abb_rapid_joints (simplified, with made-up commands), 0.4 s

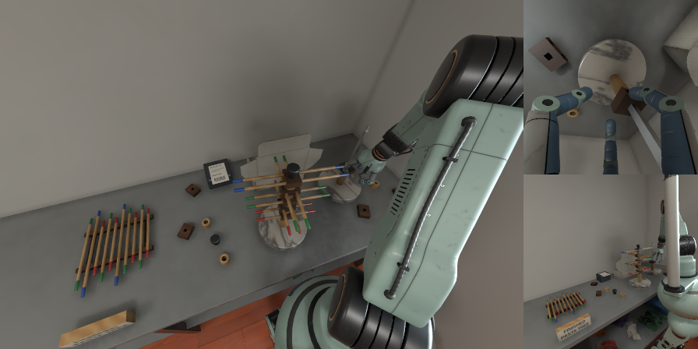R joints 51 33 107 32 30 -75, 372 -379 152, 27 -1 -96, 96 -3 27, 61, tips 0 -38 146, 33 19 146, -33 19 146. Torso joints 319. Base. Head -22 50. Camera 40 181 766, 59 -24 -77, -38 -93 0
MoveAbsJ [50.8,33.4,107.1,31.5,30.0,-75.3], v10, fine, tool0;
g_MoveTo 61.1;
Set_thumb [0.0,-38.5,146.4];
Set_index [33.3,19.4,146.4];
Set_middle [-33.5,19.2,146.4];
Set_torso [319.3];
Set_base [0.0,0.0,0.0];
Set_head [-22.1,50.3];

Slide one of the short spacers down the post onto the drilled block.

MoveAbsJ [58.1,35.4,103.8,32.7,33.3,-81.8], v200, fine, tool0;
g_MoveTo 47.2;
Set_thumb [0.0,-30.6,146.4];
Set_index [26.7,16.0,146.4];
Set_middle [-26.7,15.8,146.4];
Set_base [-0.1,0.1,0.0];
